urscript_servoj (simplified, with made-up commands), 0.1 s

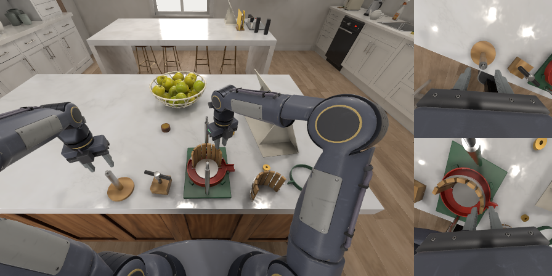R joints -16 38 11 83 -26 70 6, 497 -56 165, 0 1 -100, 52 -85 0, 24. L joints -9 6 -28 103 -18 66 7, 379 373 188, 0 0 -100, 33 -94 0, 52. Torso joints 589. Base. Head 0 47. Camera 53 1 682, 68 0 -73, 0 -100 0
right: servoj([-0.2868, 0.6616, 0.2003, 1.4511, -0.4603, 1.2297, 0.1014])
right: rq_move(199)
left: servoj([-0.1545, 0.1068, -0.4812, 1.7932, -0.3101, 1.1526, 0.1250])
left: rq_move(135)
set_torso([0.589])
set_base([0.000, 0.000, 0.0000])
set_head([-0.0013, 0.8212])

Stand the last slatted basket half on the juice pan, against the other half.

right: servoj([-0.2873, 0.5120, 0.1587, 1.5891, -0.4177, 1.2236, 0.2750])
right: rq_move(180)
set_base([0.000, 0.000, 0.0002])
set_head([-0.0026, 0.8212])
